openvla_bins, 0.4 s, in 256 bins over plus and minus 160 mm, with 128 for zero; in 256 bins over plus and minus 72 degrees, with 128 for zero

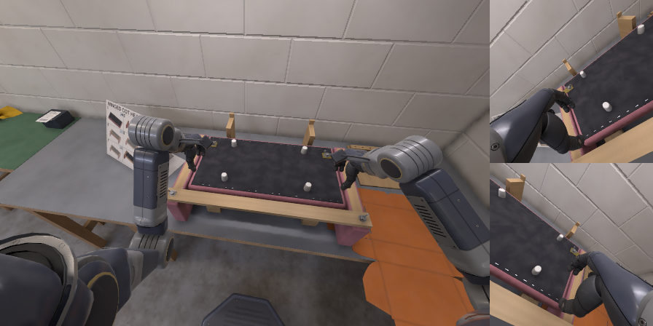R 297 43 562, 0 66 75, 15 -75 65, 55, tips 14 12 124, 24 82 125, 6 82 125, -10 40 66, -21 39 60. L -158 -9 609, 0 66 75, -15 74 -65, 55, tips 15 -12 124, 24 -82 125, 6 -82 125, -10 -40 66, -21 -39 59. Base. Camera 739, 0 -67 -75

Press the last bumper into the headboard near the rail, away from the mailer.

153 118 89 127 128 128 199 129 124 128 128 132 128 128 132 128 128 128 128 128 128 128 98 112 94 128 128 128 198 128 131 128 128 125 128 128 124 128 128 128 128 128 128 128 128 128 128
